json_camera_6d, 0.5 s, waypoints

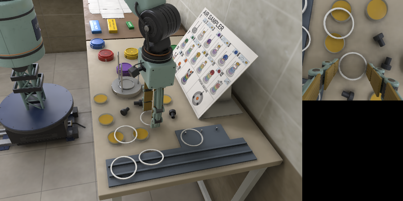R 1 47 844, -6 75 66, -32 -64 70, 76. Base. Camera 632, 7 -75 -66
{"arm": {"position": [0.001, 0.047, 0.844], "rotation": [-0.944, 0.169, -0.282, -0.322, -0.643, 0.695], "gripper": 0.076}, "base": [0.000, 0.000, 0.000]}

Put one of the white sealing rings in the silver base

{"arm": {"position": [-0.012, -0.060, 0.796], "rotation": [-0.951, 0.153, -0.269, -0.301, -0.651, 0.697], "gripper": 0.073}, "base": [0.000, 0.000, 0.000]}
